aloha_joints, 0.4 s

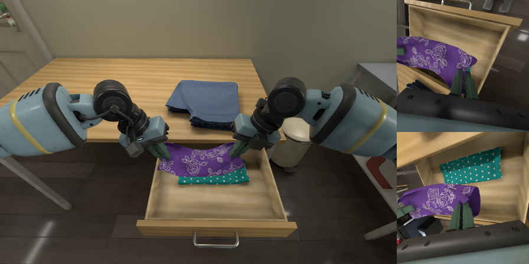R joints 102 38 -75 100 90 -77 58, 519 -105 874, -1 39 -92, 2 -92 -39, 3. L joints 105 38 -80 102 -90 74 63, 511 96 873, 1 -39 -92, -2 92 -39, 6. Torso joints 380. Base. Head 0 46. Camera 204 0 1284, 70 0 -72, 0 -100 0
[1.834, 0.669, -1.390, 1.782, -1.571, 1.283, 1.096, 0.06, 1.780, 0.663, -1.306, 1.744, 1.562, -1.346, 1.005, 0.03, 0.380, 0.000, 0.000, 0.000, 0.001, 0.798]

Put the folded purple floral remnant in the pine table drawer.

[1.833, 0.671, -1.390, 1.782, -1.569, 1.282, 1.094, 0.04, 1.780, 0.661, -1.306, 1.743, 1.562, -1.346, 1.006, 0.01, 0.380, -0.002, -0.021, 0.001, 0.001, 0.798]
